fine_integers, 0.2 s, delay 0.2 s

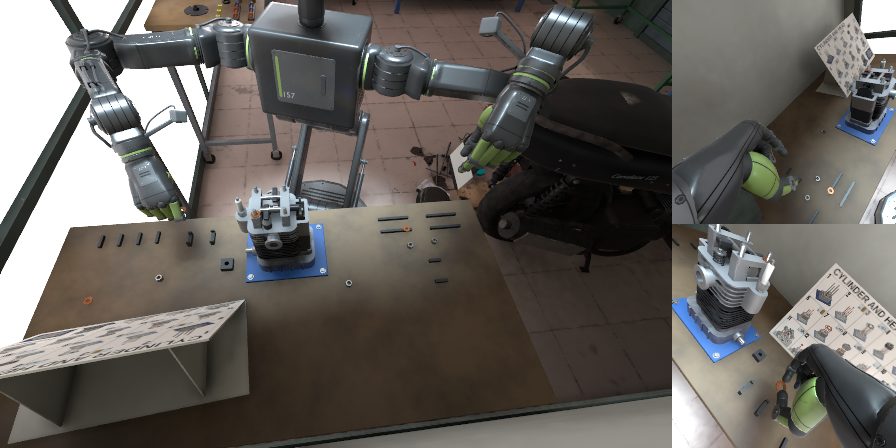R 506 -168 919, -2 6 -100, 76 65 2, 5, tips 17 31 106, 18 59 108, 7 44 67, -10 42 60, -22 40 54. L 352 393 1091, -1 -25 -97, -100 9 -1, 17, tips 15 -24 125, 15 -69 125, 6 -43 75, -10 -40 66, -21 -39 60. Base. Camera 822 246 1498, -54 -10 -83, -24 97 3
50557,-16770,91923,-13035,-28155,-668,500,1725,3147,10631,1816,5895,10815,651,4398,6664,-991,4192,5988,-2174,4013,5436,35208,39258,109112,19912,-21799,2702,1713,1485,-2419,12476,1496,-6926,12505,620,-4340,7462,-993,-4036,6596,-2130,-3889,5951,0,0,0

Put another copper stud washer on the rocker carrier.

49212,-9266,98968,-12007,-28602,-603,306,1700,3221,10559,1844,5646,10704,650,4440,6633,-993,4178,5934,-2153,4058,5395,35221,39277,109125,19909,-21794,2712,1721,1438,-2473,12404,1475,-6946,12502,613,-4336,7467,-998,-4036,6593,-2150,-3926,5926,-2,3,-1
